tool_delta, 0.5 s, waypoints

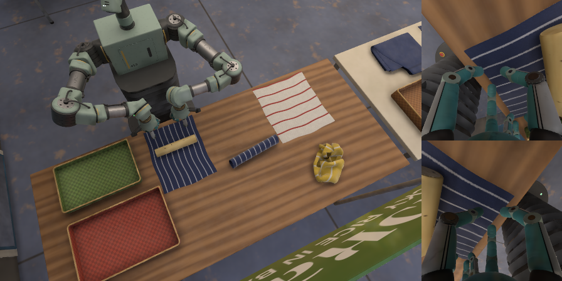R -301 1168 521, 0 100 0, -37 0 93, 36, tips 0 -26 146, 22 13 146, -22 13 146. L -145 1168 586, 0 100 0, 44 0 -90, 36, tips 0 26 146, 22 -13 146, -22 -13 147. Base. Camera 1203, 0 93 37, 100 -1 0

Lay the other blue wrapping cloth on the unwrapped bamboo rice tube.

R499501521500500502501t500500500i500500500m500500500 L501501521500500498501t500500500i500500500m500500500 B500500500
